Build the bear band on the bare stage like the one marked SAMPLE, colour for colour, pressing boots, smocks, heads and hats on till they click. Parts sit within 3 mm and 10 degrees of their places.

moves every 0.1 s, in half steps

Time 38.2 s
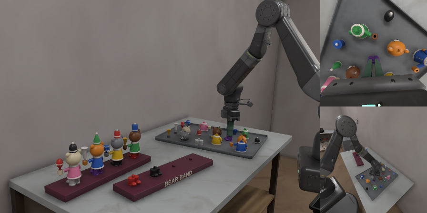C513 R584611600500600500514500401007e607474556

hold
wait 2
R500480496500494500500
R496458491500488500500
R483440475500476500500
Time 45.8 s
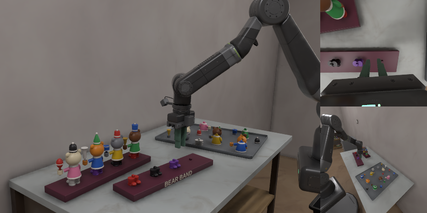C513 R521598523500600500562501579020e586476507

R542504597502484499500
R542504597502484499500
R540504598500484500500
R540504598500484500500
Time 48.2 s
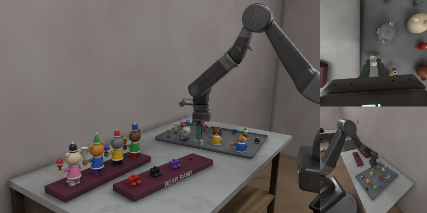C513 R545610582500600500532500595020e589480542

R502506499
hold
hold
R501498497501500502480
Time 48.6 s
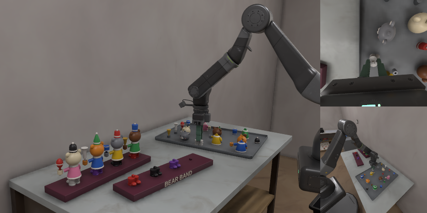C513 R545611582500600500532500595020e589480543

hold
R502498499
hold
hold
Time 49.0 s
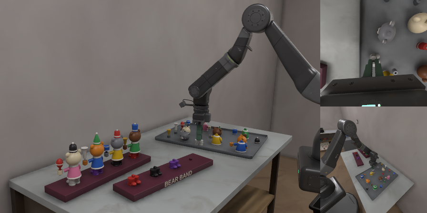C513 R545611582500600500532500595007e589480542

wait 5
R501498497
hold
hold
hold
R499482494500510500500
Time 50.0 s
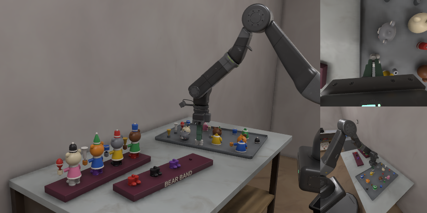C513 R545611582500600500532500595007e589480542

R497466484500524500500
R491462458500548500500
R484468430500568500500
R479478415500578500500
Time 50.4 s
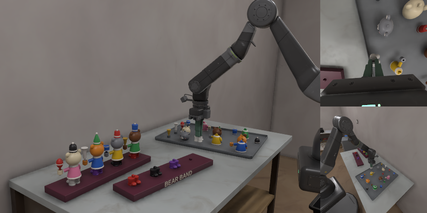C513 R543604573500600501562500578007e592475535

R479486410498580501500
R479490410498582501500
R479490410500582500500
R479492410500582500500
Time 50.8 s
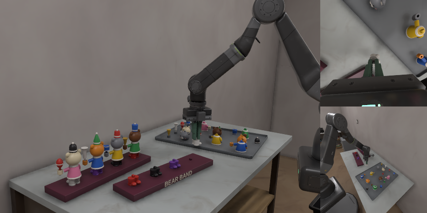C513 R538601553500600501596500527007e591473524

R480492412498582501500
R480490412498582501500
R480492412498582501500
R481496418500576500500
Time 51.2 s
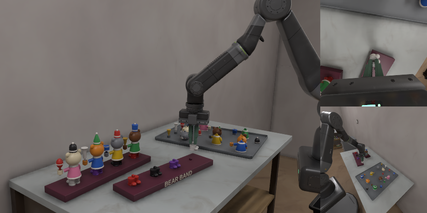C513 R533600533500600500594500465007e591472513

R484502430500566500500
R491510453498548501500
R497514475498530501500
R499508489500516500500
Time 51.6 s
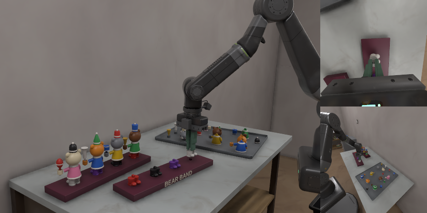C513 R530602522500600500574500433007e589473507

R501502497
hold
hold
hold
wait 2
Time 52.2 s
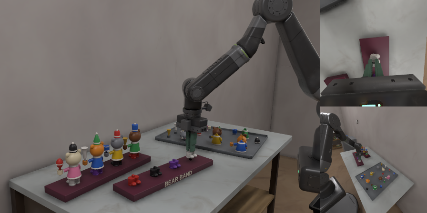C513 R530602521500600500572500431007e589474507

R504498503
hold
hold
hold
R503502501
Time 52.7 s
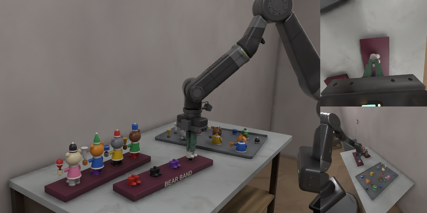C513 R530602522500600500572500431007e589474507

R503508501
R503510501
R502510499
R502510499
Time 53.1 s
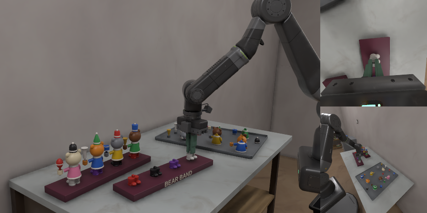C513 R530605522500600500572500431007e588475507

R503508501
R503504501
hold
hold
R503508501
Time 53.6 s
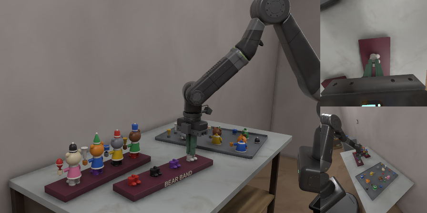C513 R530606522500600500573500431007e587475507

R503512501
R503516501
R503520501
R502522499500500500500
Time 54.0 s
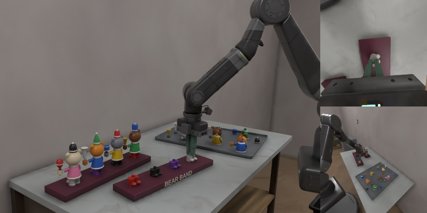C513 R530606522500600500573500431007e586476507

hold
hold
hold
R503508501
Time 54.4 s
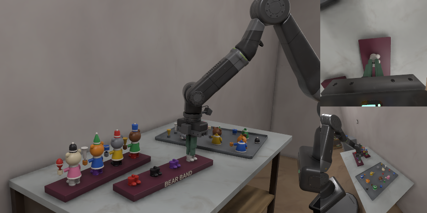C513 R530606522500600500573500431007e586476507

R503500501
R503496501
hold
R503494501
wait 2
R503494501500500500513
hold
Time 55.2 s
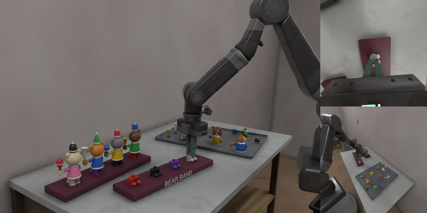C513 R530606522500600500573500431007e587475507

hold
hold
hold
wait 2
R502500499
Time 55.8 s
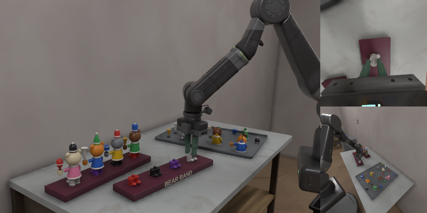C513 R530606522500600500573500431020e587475507

hold
hold
hold
R504478505
R512460512500504500500
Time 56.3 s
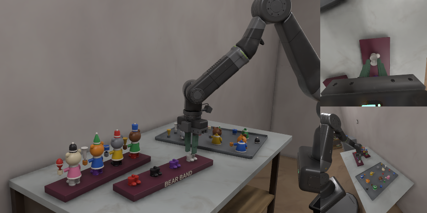C513 R531603522500600500572500431020e588474507

R533460537500508500500
R553472564500512500500
R565484575500514500500
R568492578500516500500
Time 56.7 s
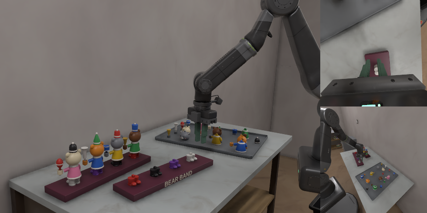C513 R542598536500600500565500424020e596468514

R568496581500516500500
R567498579500516500500
R568498578500518500500
R568498578502520499500
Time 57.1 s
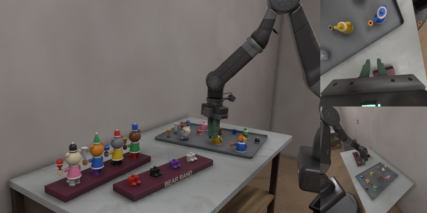C513 R557597554500600499554500416020e603465523

R567498579502520499500
R568498578502518499500
R568498578500518500500
R568498578500518500500
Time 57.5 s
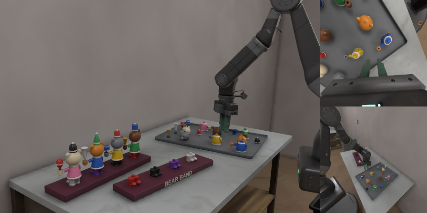C513 R572597571500600499542499409020e609463533

R567498579502520499500
R567498579502520499500
R567498579502518499500
R567498579502516499500
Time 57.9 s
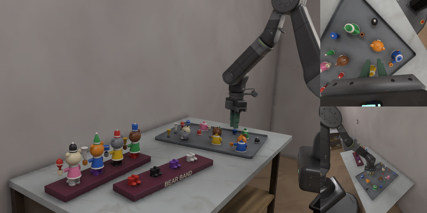C513 R587597589500600500528500404020e615463542

R566498577502516499500
R565498575500516500500
R562502570500514500500
R556508562502512499500
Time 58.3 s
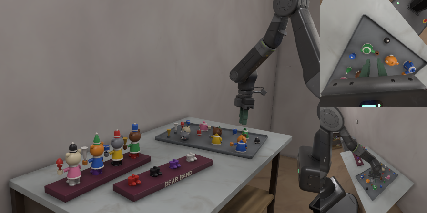C513 R601597606499600499517499401020e621465553

R537512544502508499500
R520516524502504499500
R509510509
R503502501
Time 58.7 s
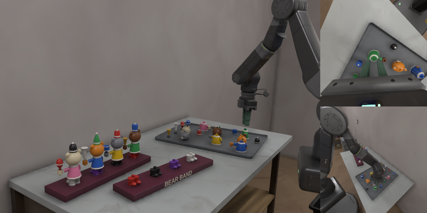C513 R605600611500600500514500401020e623467558

hold
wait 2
R500498496
R499498494
R497498495
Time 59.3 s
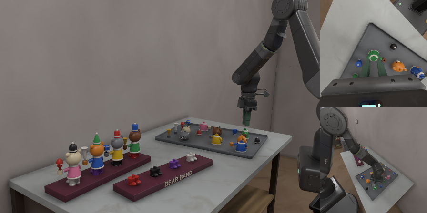C513 R605600611500600500514500401020e622467558

hold
hold
hold
R502508499
R502518499
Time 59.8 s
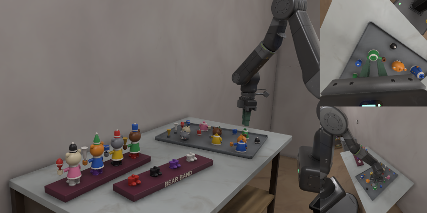C513 R604601610500600500514500401020e622467558

R502522499
R501520497
R501514497
R501510497
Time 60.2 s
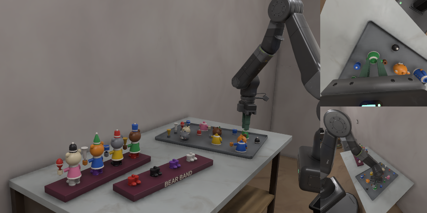C513 R605605611500600500514500401020e620470561

hold
hold
R501498497500500500480
hold
hold
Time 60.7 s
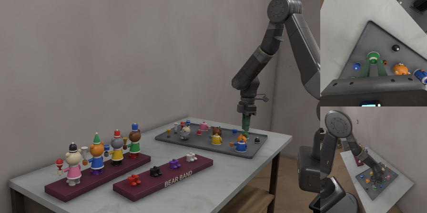C513 R605606610500600500514500401020e620470562

hold
hold
hold
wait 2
R498476496500494500500
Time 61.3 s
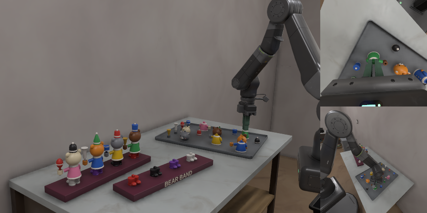C513 R605606610500600500514500401007e620470562

R496452491500488500500
R481436474500478500500
R462430454500470500500
R447440435500466500500
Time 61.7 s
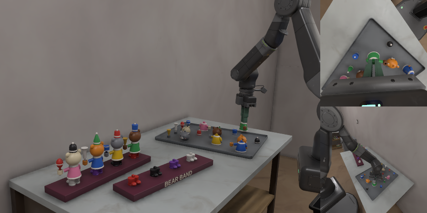C513 R600593605500600500530500404007e623463551

R438460426500466500500
R432476422500466500500
R431486420498464501500
R432492417498464501500
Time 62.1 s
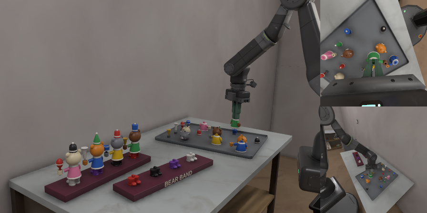C513 R585587588500600500554500416007e621459538

R432498417500466500500
R430500418500466500500
R430500418498466501500
R430500418498466501500
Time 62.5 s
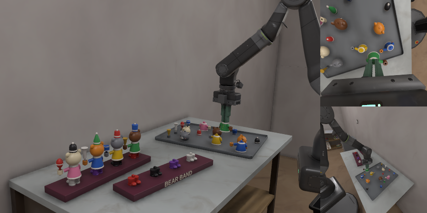C513 R569587570501600500574500433007e616459529

R431502420498464501500
R431502420499464503500
R431500420499466503500
R430500418500466500500
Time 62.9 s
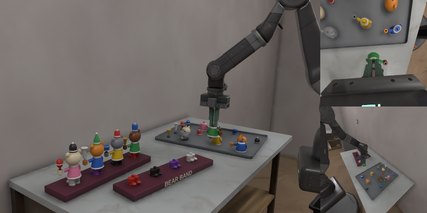C513 R554587552500600500590500456007e609461521

R430500418500466500500
R431500420498466501500
R432500422498464501500
R431500420498464501500
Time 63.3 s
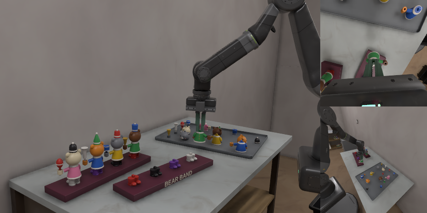C513 R538588534500600500598500482007e601465513

R433500419498466501500
R433500419500466500500
R433498421501466502500
R432498422499466503500
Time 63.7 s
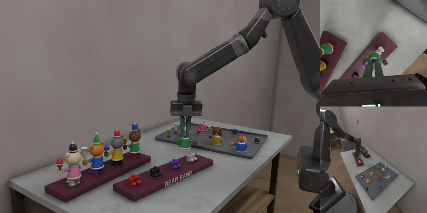C513 R522588516500600501600500508007e593471505

R432500422498464501500
R431500420498464501500
R433500419498466501500
R433498421500466500500
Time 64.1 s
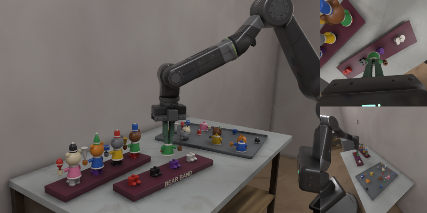C513 R506588498500600500594500535007e584479496

R432500422500466500500
R432500422498466501500
R434500423499466503500
R439502427499466503500
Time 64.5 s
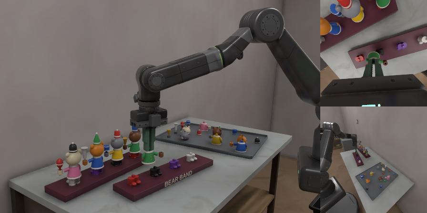C513 R491588480500600500581500559007e575491487

R445506436500470500500
R461514455500478500500
R480518476498486501500
R494508492
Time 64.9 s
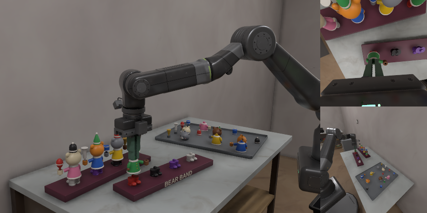C513 R481592470501600500569500572007e568503481

R501500497
hold
R503498501
hold
hold
